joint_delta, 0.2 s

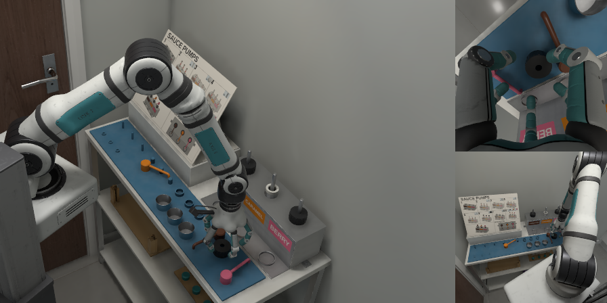R joints 48 45 108 0 28 -31, 398 -368 74, 0 0 -100, 96 -29 0, 82, tips 0 -49 147, 47 -15 146, 29 40 147, -29 39 147, -47 -15 146. Torso joints 735. Base. Camera -564 -906 1330, 66 39 -64, 57 -82 9

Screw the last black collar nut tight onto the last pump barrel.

R500517494500489501499t500501500i501500500m500500500r501500500l499500500 B500500500
